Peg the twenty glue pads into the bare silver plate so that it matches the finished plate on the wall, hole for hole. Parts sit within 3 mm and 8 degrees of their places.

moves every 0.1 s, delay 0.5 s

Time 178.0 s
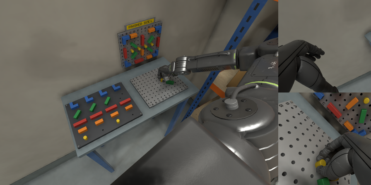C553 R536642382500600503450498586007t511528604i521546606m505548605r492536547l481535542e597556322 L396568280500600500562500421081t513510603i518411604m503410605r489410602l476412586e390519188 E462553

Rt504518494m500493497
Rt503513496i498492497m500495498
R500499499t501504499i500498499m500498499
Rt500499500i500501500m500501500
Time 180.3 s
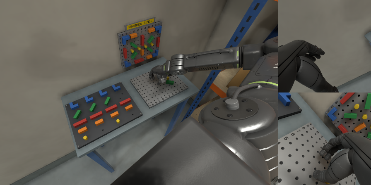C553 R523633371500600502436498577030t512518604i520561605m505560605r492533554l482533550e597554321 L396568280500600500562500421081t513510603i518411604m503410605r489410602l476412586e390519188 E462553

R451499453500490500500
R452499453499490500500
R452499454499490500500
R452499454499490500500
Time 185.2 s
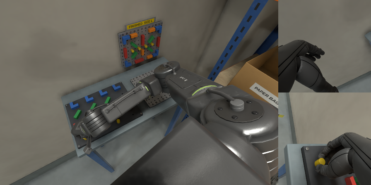C553 R446641300500600500403500526007t513529604i520551605m505548605r492534553l482533548e531588336 L396568279500600500562500421081t513510603i518411604m503410605r489410602l476412586e390519187 E462553

R538485535i498493497r500500498e550474512
R544490541t501515495i498492497m500493496e559473508
R548495544t501516494i498491497m500493496r499501499l500501499e563474502
R549497545t501517494m500492496e564474497
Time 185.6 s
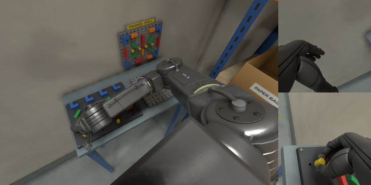C553 R448635302500600500403500526007t513529604i520550605m505547605r492534551l483533546e533586338 L396568279500600500562500421081t513510603i518411604m503410605r489410602l476412586e390519188 E462553

R549499545e561473493
R549500545t500517494r500501499l500501499
R549500545t500516494i498490496
R549500545
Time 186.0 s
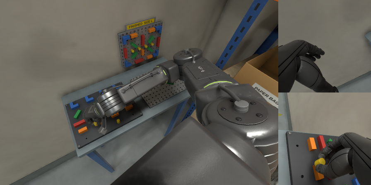C553 R458630311500600500403500526006t513530604i520551605m504546605r492533549l483533544e547578341 L396568279500600500562500421081t513510603i518411604m503410605r489410602l476412586e390519187 E462553

R549499545
R549499546
R549499546
R549499546r500501499
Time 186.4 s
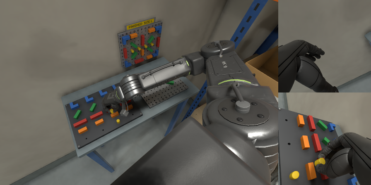C553 R475630327500600500403500525006t513530604i520551606m504546605r492535548l482534543e567570339 L396568279500600500562500421081t513510603i518411604m503410605r489410602l476412586e390519187 E462553

R549500545
R549500545
R548500545
R547501544
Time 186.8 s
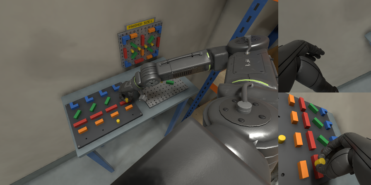C553 R491630342500600500403500525006t513530604i520551605m504546605r492535547l482535543e582562333 L396568280500600500562500421081t513510603i518411604m503410605r489410602l476412586e390519188 E462553

R545504542500500500500
R540508536
R533512530t499516494
R525515522
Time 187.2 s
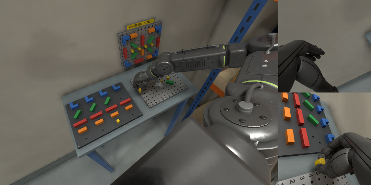C553 R507630357500600500403500526006t513530604i520551605m504546605r492536547l482535543e592557327 L396568280500600500562500421081t513510603i518411604m503410605r489410602l476412586e390519188 E462553

R518517515
R511516509
R506514504
R502509501
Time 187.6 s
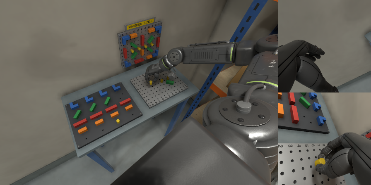C553 R521632371500600499403500526006t513530604i520551605m504546605r492536547l482535543e595555324 L396568280500600500562500421081t513510603i518411604m503410605r489410602l476412586e390519188 E462553

hold
R500501499
hold
hold
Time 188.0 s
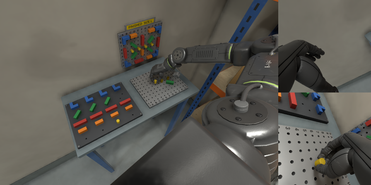C553 R526638376500600500403500526006t513530604i520551605m504546605r492536547l482535543e594557325 L396568280500600500562500421081t513510603i518411604m503410605r489410602l476412586e390519187 E462553

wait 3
R499499498
hold
Rt499515494m500491495
hold
hold
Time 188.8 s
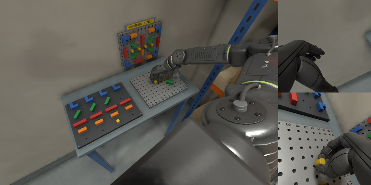C553 R527640376500600500403500526006t513530604i520551605m504546605r492536547l482535543e593558326 L396568280500600500562500421081t513510603i518411604m503410605r489410602l476412586e390519188 E462553

R501499499501500501500
R502499499502500502500
R503500499503500503500
hold
R502502499
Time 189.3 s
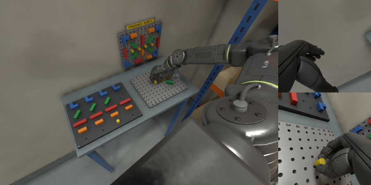C553 R526639376500600500403500526006t513530604i520550605m504546605r492536547l482535543e593558326 L396568280500600500562500421081t513510603i518411604m503410605r489410602l476412586e390519188 E462553

R501504500
R500506499
R500507499
R500507499
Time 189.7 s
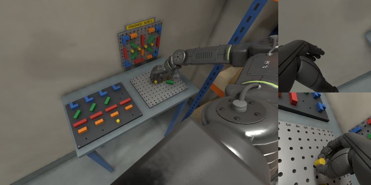C553 R527640376498600501403498526006t512530604i520550605m504546605r492536547l482535543e593557325 L396568280500600500562500421081t513510603i518411604m503410605r489410602l476412586e390519187 E462553

R500505499
R500503499
hold
hold
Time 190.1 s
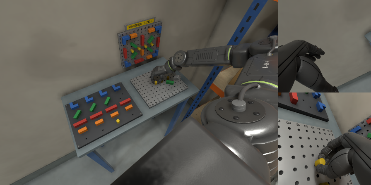C553 R527641376497600502403496526006t512530604i520550605m504546605r492536547l482535543e593558325 L396568280500600500562500421081t513510603i518411604m503410605r489410602l476412586e390519188 E462553

Ri499492497
R500499499t499507498i500496499m500496498
Rt500499500i500501500m500501500
hold
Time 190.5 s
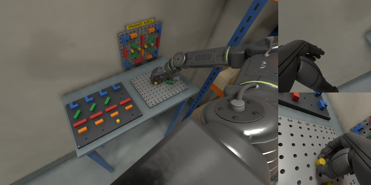C553 R527643376497600502403497526006t512529604i520550605m504546605r492536547l482535543e593559326 L396568280500600500562500421081t513510603i518411604m503410605r489410602l476412586e390519187 E462553

R500498499t500499500i499502500m500502500
R500495499t500498500i500502500m500502500
R500491499t500497500i500503500m500504500
R500486499t500491500i500509500m500512500r500498502l500499502
R500483498m500512500r500498505l500499505
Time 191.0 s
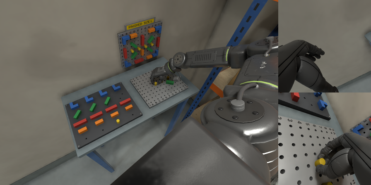C553 R527643376497600502403497526007t512529604i520551605m504546605r492536547l482535543e593559326 L396568280500600500562500421081t513510603i518411604m503410605r489410602l476412586e390519188 E462553

R498483497i500505500m501509500r500499504l500499503
R494485496r500500503
R486487493r500501504l501499502
R477488488499500500500
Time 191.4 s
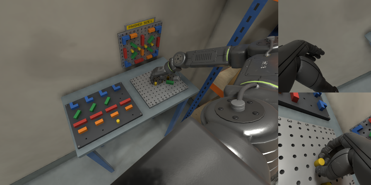C553 R527642376497600502403497526012t512526604i520553605m504549605r492536547l482535543e593558325 L396568280500600500562500421081t513510603i518411604m503410605r489410602l476412586e390519187 E462553

R466490483l501499502
R457493478r500500502l500500502
R451495476500500499500e483505515
R449497475
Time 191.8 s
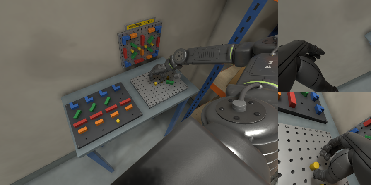C553 R526637376497600503403497526029t512519604i520561605m505560605r492534551l482534546e594557324 L396568280500600500562500421081t513510603i518411604m503410605r489410602l476412586e390519188 E462553

R448498475r500499500
R448499475499500500500
R448499474
R448498475
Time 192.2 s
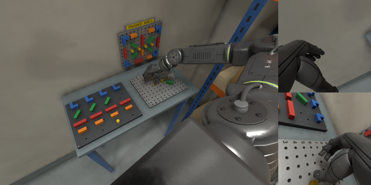C553 R519634373497600502403497526030t512518604i520560605m505560605r492535554l483532548e593557326 L396568280500600500562500421081t513510603i518411604m503410605r489410602l476412586e390519188 E462553

R449499474
R449499475500500500500e462511518
R449500474
R450501475
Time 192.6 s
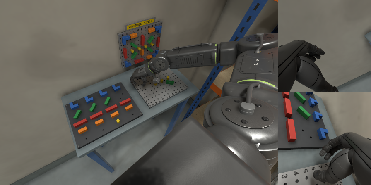C553 R501633364499600502403498526030t512518604i520560605m505560605r492534555l482533550e586559331 L396568280500600500562500421081t513510603i518411604m503410605r489410602l476412586e390519188 E462553

R454504478
R461506481499500500500
R471507485
R479508489
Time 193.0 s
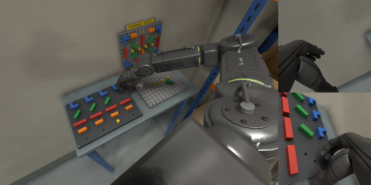C553 R484633356499600501403499526030t512518604i520560605m505560605r492534555l482533550e576563337 L396568279500600500562500421081t513510603i518411604m503410605r489410602l476412586e390519187 E462553

R488508493
R493507495500500500500
hold
hold
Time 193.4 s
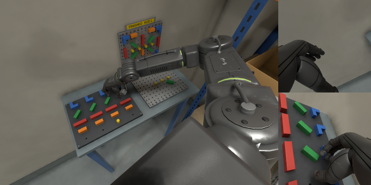C553 R469634349499600500403499526030t512518604i520560605m505560605r492534555l482533550e563567341 L396568279500600500562500421081t513510603i518411604m503410605r489410602l476412586e390519187 E462553

hold
hold
hold
hold
